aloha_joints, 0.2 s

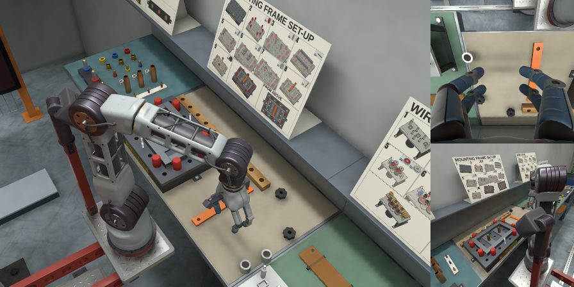R joints 56 -7 109 0 78 -146, 522 -306 132, 0 0 -100, 1 100 0, 61, tips 19 -39 147, 18 38 147, -18 40 147, -18 -39 147. Torso joints 178. Base. Camera 86 -825 1161, 40 55 -73, 81 -59 0
[0.985, -0.117, 1.895, 0.003, 1.361, -2.552, 0.48, 0.019, -0.039, 0.147, 0.018, 0.038, 0.147, -0.018, 0.040, 0.147, -0.018, -0.039, 0.147, 0.178, 0.000, 0.000, 0.000]

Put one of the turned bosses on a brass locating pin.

[1.050, -0.035, 1.814, 0.003, 1.359, -2.617, 0.41, 0.019, -0.034, 0.147, 0.018, 0.033, 0.147, -0.018, 0.035, 0.147, -0.018, -0.034, 0.147, 0.178, 0.000, 0.000, 0.000]
